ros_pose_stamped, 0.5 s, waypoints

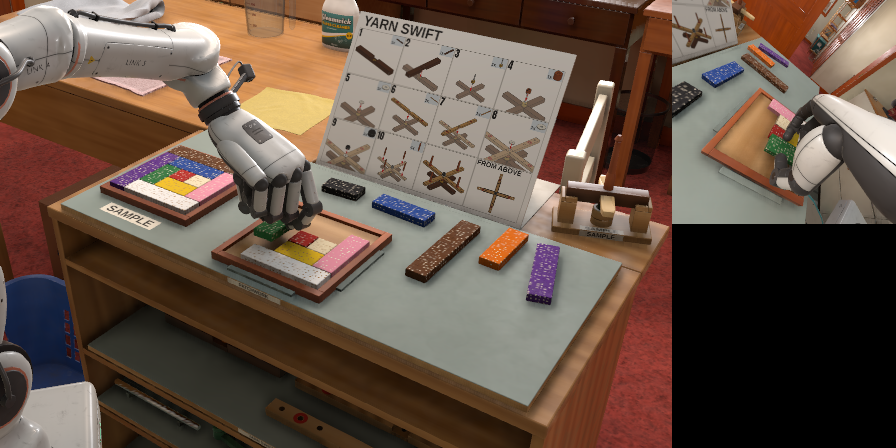R 497 274 909, 1 -3 -100, 66 -75 3, 16, tips 24 40 155, 25 90 157, 9 64 89, -15 61 79, -32 60 72. Base. Camera 287 -770 1563, 24 82 -52, 96 -27 1
pose: {position: {x: 0.4967, y: 0.2741, z: 0.9093}, orientation: {x: 0.937, y: 0.350, z: 0.002, w: 0.015}}
gripper: {position: 0.0160}
thumb: {thumb_x: 0.0242, thumb_y: 0.0397, thumb_z: 0.1550}
index: {index_x: 0.0251, index_y: 0.0898, index_z: 0.1570}
middle: {middle_x: 0.0091, middle_y: 0.0643, middle_z: 0.0891}
ring: {ring_x: -0.0148, ring_y: 0.0612, ring_z: 0.0794}
little: {little_x: -0.0317, little_y: 0.0597, little_z: 0.0719}
base: {forward: 0.0000, left: 0.0000, turn_left: 0.000}

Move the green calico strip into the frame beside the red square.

pose: {position: {x: 0.4999, y: 0.2734, z: 0.8973}, orientation: {x: 0.937, y: 0.343, z: 0.058, w: 0.036}}
gripper: {position: 0.0010}
thumb: {thumb_x: 0.0243, thumb_y: 0.0481, thumb_z: 0.1519}
index: {index_x: 0.0265, index_y: 0.0809, index_z: 0.1530}
middle: {middle_x: 0.0092, middle_y: 0.0644, middle_z: 0.0890}
ring: {ring_x: -0.0147, ring_y: 0.0608, ring_z: 0.0798}
little: {little_x: -0.0312, little_y: 0.0596, little_z: 0.0719}
base: {forward: 0.0000, left: -0.0001, turn_left: 0.000}
